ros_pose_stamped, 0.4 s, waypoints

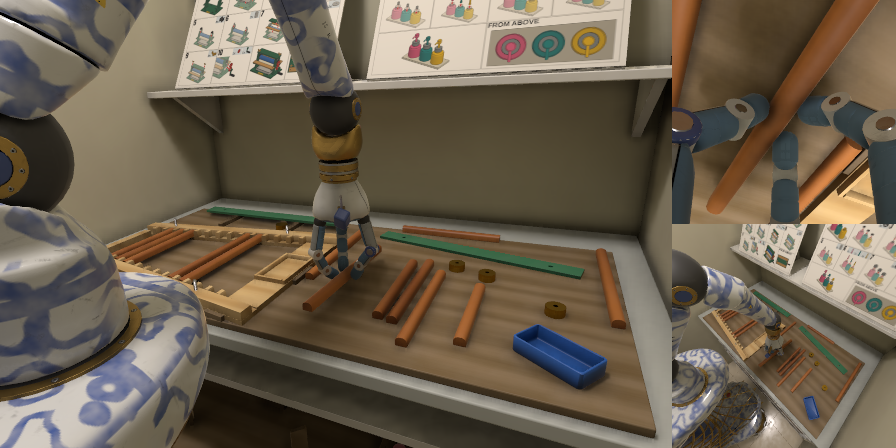R 451 -113 848, 0 0 -100, 6 100 0, 21, tips 0 -19 147, 15 10 145, -15 10 146. Base. Camera -128 -398 1147, 84 43 -32, 44 -90 -5
pose: {position: {x: 0.4511, y: -0.1133, z: 0.8484}, orientation: {x: 0.028, y: 1.000, z: 0.000, w: 0.002}}
gripper: {position: 0.0208}
thumb: {thumb_x: 0.0000, thumb_y: -0.0195, thumb_z: 0.1465}
index: {index_x: 0.0155, index_y: 0.0099, index_z: 0.1455}
middle: {middle_x: -0.0145, middle_y: 0.0096, middle_z: 0.1458}
base: {forward: 0.0000, left: 0.0000, turn_left: 0.000}

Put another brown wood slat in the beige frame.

pose: {position: {x: 0.4606, y: 0.0487, z: 0.8663}, orientation: {x: 0.016, y: 1.000, z: 0.000, w: -0.001}}
gripper: {position: 0.0172}
thumb: {thumb_x: 0.0000, thumb_y: -0.0164, thumb_z: 0.1455}
index: {index_x: 0.0148, index_y: 0.0087, index_z: 0.1456}
middle: {middle_x: -0.0136, middle_y: 0.0081, middle_z: 0.1452}
base: {forward: -0.0001, left: -0.0001, turn_left: 0.000}
